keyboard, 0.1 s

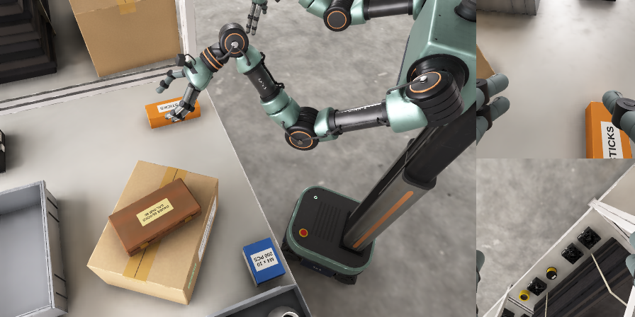R 122 796 1189, 0 100 0, -40 0 -92, 126, tips 0 -75 146, 12 74 147, -12 74 147. L -152 657 606, -72 62 -33, -41 0 91, 85, tips 0 52 145, 12 -50 147, -12 -50 147. Camera 1958, 4 83 55, 100 -5 0

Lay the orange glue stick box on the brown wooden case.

L> a1 f10 w20 e1
